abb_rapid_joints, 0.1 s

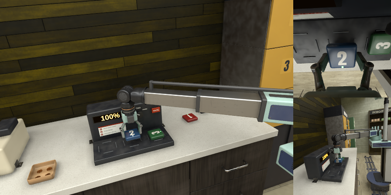R joints -55 92 213 213 0 -92 55, 559 723 89, 0 0 -100, 0 -100 0, 77. Torso joints 672. Base. Camera -319 841 660, 89 -22 -39, -27 -96 -9
MoveAbsJ [-54.9,92.2,212.8,212.8,-0.2,-92.4,55.1], vmax, fine, tool0;
g_MoveTo 77.4;
Set_torso [672.1];
Set_base [0.0,0.0,0.0];

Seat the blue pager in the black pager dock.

MoveAbsJ [-54.7,91.6,214.0,214.0,-0.2,-91.8,54.8], vmax, fine, tool0;
g_MoveTo 71.6;
Set_base [0.0,0.1,0.0];
